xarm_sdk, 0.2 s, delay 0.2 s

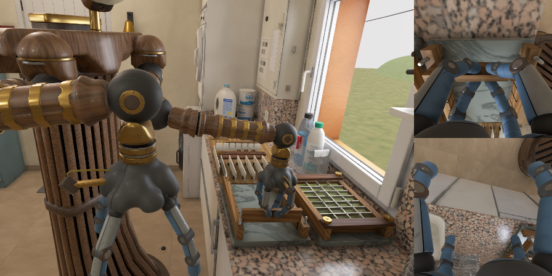R 615 -469 323, 0 0 -100, 0 100 0, 195, tips 0 -110 179, 109 0 179, 0 109 179, -109 0 179. L 751 56 125, -1 -2 -100, -24 -97 2, 23, tips 0 21 178, 20 1 178, -1 -21 178, -21 -1 178. Base. Camera 895 -788 697, -41 84 -35, 89 45 4
right.set_servo_cartesian([615.4, -469.4, 322.9, 179.9, -0.1, 180.0])
right.set_gripper_position(850)
right.move_thumb(0.0, -109.6, 178.9)
right.move_index(109.4, 0.0, 179.0)
right.move_middle(0.0, 109.4, 179.0)
right.move_ring(-109.4, 0.0, 179.0)
left.set_servo_cartesian([751.5, 55.8, 124.9, 178.9, 0.2, -13.9])
left.set_gripper_position(100)
left.move_thumb(0.0, 21.4, 177.6)
left.move_index(20.2, 1.1, 178.0)
left.move_middle(-1.2, -21.1, 177.6)
left.move_ring(-20.7, -1.3, 178.1)
base.move(0.0, 0.0, 0.0)

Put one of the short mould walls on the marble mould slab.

right.set_servo_cartesian([615.4, -469.0, 323.0, 180.0, 0.0, 180.0])
left.set_servo_cartesian([751.3, 56.4, 100.3, 178.9, 0.2, -13.9])
left.set_gripper_position(35)
left.move_thumb(-1.0, 15.6, 174.4)
left.move_index(13.3, -4.7, 174.3)
left.move_middle(4.7, -15.0, 174.6)
left.move_ring(-14.1, 5.1, 174.8)
